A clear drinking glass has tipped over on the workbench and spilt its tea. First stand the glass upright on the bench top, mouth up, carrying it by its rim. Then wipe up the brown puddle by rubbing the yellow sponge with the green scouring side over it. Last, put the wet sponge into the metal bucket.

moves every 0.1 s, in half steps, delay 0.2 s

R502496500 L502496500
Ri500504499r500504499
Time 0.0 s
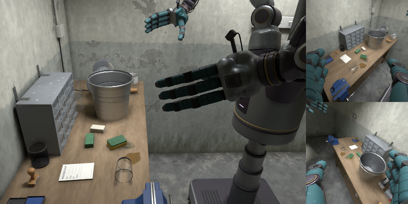C527 R519579639450539423414482547202t500381732i537616735m500616735r463616735e621458669 L532579433430543557564502577202t500620732i537383734m500383734r463383734e641454433

Ri500517493r500517493
Ri500528487r500528487
Ri500537478r500537478
Ri500527482r500527482
Ri500520485r500520485
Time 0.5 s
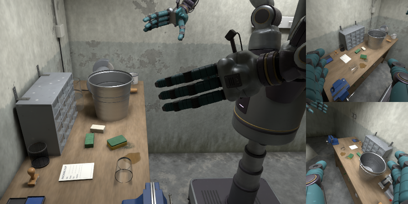C527 R519579639450539423414482547202t500381732i537638726m500616735r463638726e621458669 L531579433430543557564502577202t500620732i537383734m500383734r463383734e641454433

Ri500511491r500511491
hold
R504498500t500501500i500501499r500501499
R501504488t500506500m500494500
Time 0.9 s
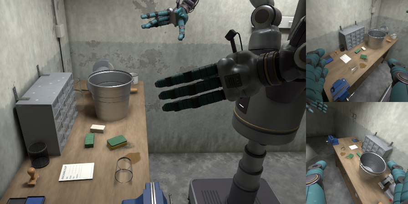C527 R519579639450539423414482547202t500380732i537664707m500616735r463664707e621458669 L531579433430543557564502577202t500620732i537383734m500383734r463383734e641454433

R495514470502498500500t500512500m500489500
R488526445502496500500t500511500m500489500 L504498500
R484536427504494500500t500510499m500489499
R481544416504494498500t500507500m500489500
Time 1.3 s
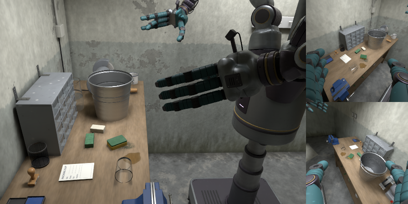C527 R518582635451539422413482546190t500389732i537662709m500608735r463662709e620458669 L532579433430543557564502577202t500620732i537383734m500383734r463383734e641454433

R478544410506494497500t500506500m500489500
R478546406506494497500t500506500m500488500
R480546406506492497500t500507500m500489500
R480548406508492497500t500508500m500489500
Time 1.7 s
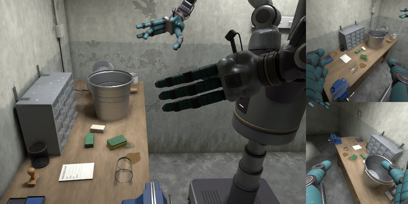C527 R513591617455541421411482541168t500398732i537662709m500594735r463662709e613462669 L531579432430543557564502577202t500620732i537383734m500383734r463383734e641454433

R478548406508492499500t500508500m500488500 L502496502
R476546406508492499500t500508499m500488500
R476546408508492497500t500508499m500488500
R476546408508492497500t500509499m500488500
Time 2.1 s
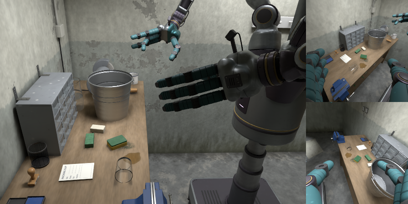C527 R508603597462544419408482534145t500407733i537662709m500580735r463662709e602468668 L532579432430543557563502577202t500620732i537383734m500383734r463383734e642454433

R478548406510492497500t500509500m500488500
R478548406510492499500t500510500m500489500
R478546406508492499500t500510500m500495500
R476546408508492499500t500511500m500496500
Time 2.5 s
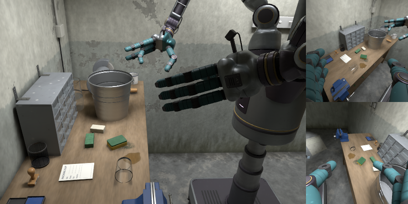C527 R503614576469549418405483526121t500416732i537662709m500565735r463662709e588475664 L531579433430544556563502577202t500620732i537383734m500383734r463383734e642453433

R476546408508492499500t500510500
R474546406510492499500t500510500
R476546406510492499500t500511500
R476546406508492499500t500505500i500500499m500490499r500500499
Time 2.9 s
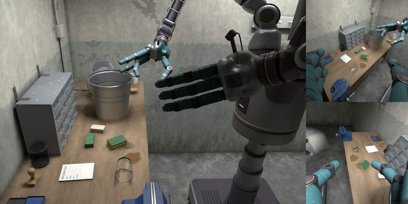C527 R498625556477553419403484517104t500428732i537662709m500561735r463662709e574484657 L531579432430544556563502577202t500620732i537383734m500383734r463383734e642453433

R476546408508492499500t500501500i500502498m500499500r500502498e438542426
R474546408508492499500t500502500m500499500
R474544406508492499500t500503500i500506494m500505500r500506494
R474546408508492499500i500506494m500503500r500506494
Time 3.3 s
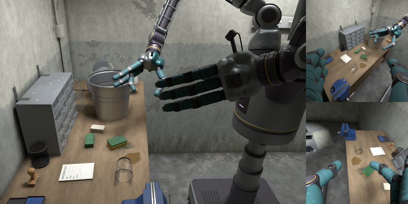C527 R493635536485557419401486508093t500434732i537659712m500556734r463659712e561493643 L531579432430543556563502577202t500620732i537383734m500383734r463383734e642453433

R474546406508494501500
R474546408508494501500
R476548408506494501500
R474548408506496501500e467554403
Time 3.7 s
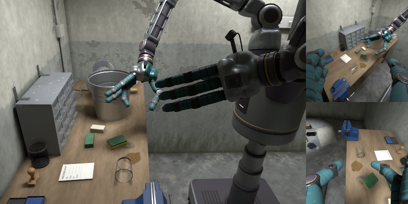C527 R487646516492561421401488500094t500437732i537659711m500559734r463659711e550502625 L531579432430543556563502577202t500620732i537383734m500383734r463383734e642453433

R474548408506496501500
R474548406506496503500
R476550408506496503500
R478550408504498504500
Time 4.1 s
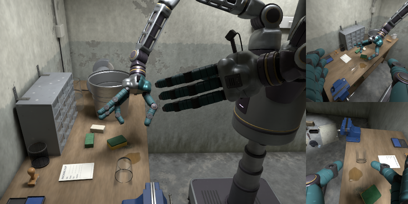C527 R482657496499564423401490493094t500437732i537659711m500560734r463659711e543513604 L531579432430543556563502577202t500620732i537383734m500383734r463383734e642453433

R476552410502500504500
R481554416502500504500
R483552421
R487546437
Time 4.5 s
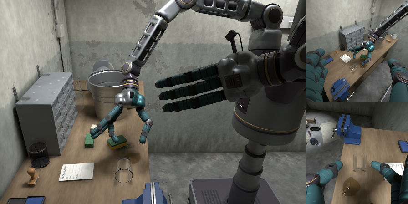C527 R477669476504566425401491488094t500437732i537659711m500560734r463659711e540528585 L531579432430543556563502577202t500620732i537383734m500383734r463383734e642453433

R493538454e506552461
R495522476
R499506492
R498496502
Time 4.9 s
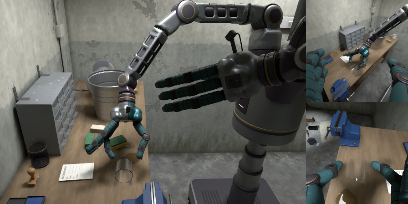C527 R475679463504567426401491487094t500437732i537659711m500560734r463659711e541542571 L531579432430543557563502577202t500620732i537383734m500383734r463383734e642453433

hold
hold
hold
hold
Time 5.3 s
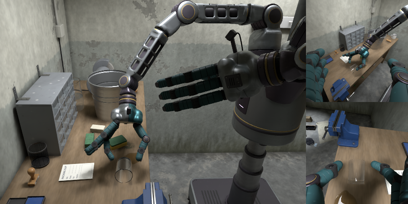C527 R475680463502567426401490489094t500437732i537659711m500560734r463659711e541543571 L532579432430543557564502577202t500620732i537383734m500383734r463383734e642453433

R503494506
hold
R503494506
hold
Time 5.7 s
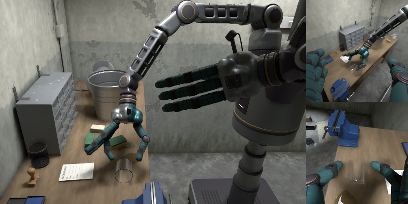C527 R475680463501567426401489489094t500437732i537659711m500560734r463659711e541543571 L531579432430543557564502577202t500620732i537383734m500383734r463383734e642453433

hold
R501512492500502500500
R500530484
R502548478500502500500
